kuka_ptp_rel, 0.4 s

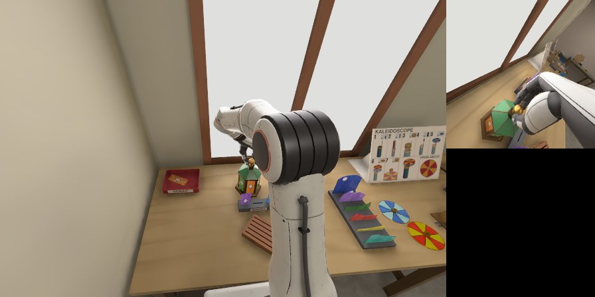R joints -7 22 99 -63 74 86, 647 -62 207, 1 0 -100, 20 -98 0, 20, tips 21 46 176, 34 87 178, 9 87 178, -14 61 79, -31 60 73. Torso joints 522. Base. Camera 26 147 819, 76 -9 -64, -12 -99 0

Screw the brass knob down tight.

PTP_REL {A1 1.13, A2 13.91, A3 -21.56, A4 -2.05, A5 33.83, A6 9.25}
GRIP(4.8)
SET_thumb({thumb_x 0.6, thumb_y -1.3, thumb_z 0.1})
SET_index({index_x 0.1, index_y 1.2, index_z 0.1})
SET_middle({middle_x -0.1, middle_y 1.0, middle_z 0.1})
